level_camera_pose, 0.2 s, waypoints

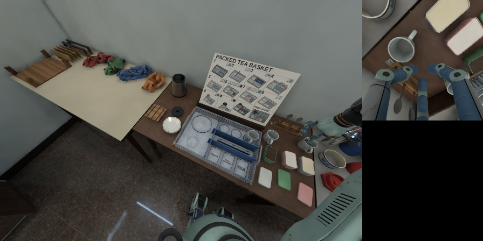R 668 580 265, -1 100 0, -99 -1 11, 22, tips 0 -19 146, 17 10 147, -16 10 147. Base. Head 28 58. Camera 698, 0 85 53, 100 0 0
R667645316499600500401499511022t500500500i500500500m500500500 B500500500 E500500

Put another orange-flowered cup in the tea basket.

R674650315500600500400500509022t500499500m499500499
